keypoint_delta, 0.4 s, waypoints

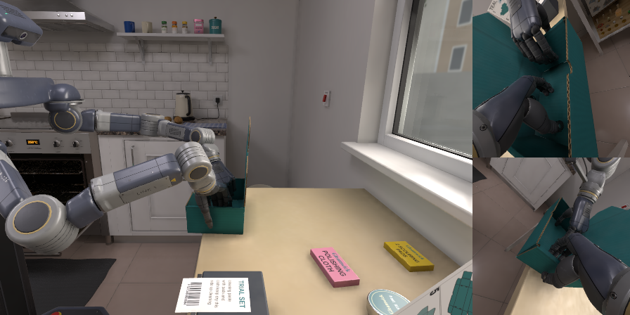R -66 370 717, 18 98 5, 4 -6 100, 38, tips 15 20 124, 21 73 125, 4 74 126, -12 74 121, -28 76 109. L -45 393 859, 17 98 6, -43 2 90, 67, tips 14 -6 124, 24 -88 125, 7 -89 125, -9 -40 64, -21 -39 58. Base. Camera 1231, 0 26 97, 100 -1 0

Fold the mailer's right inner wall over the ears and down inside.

R500513503500498499499501490t500500500i500499500m500500500r499500500l500500500 L501508500497498509502501501t501500500i500500501m500500500r500500499l500500500
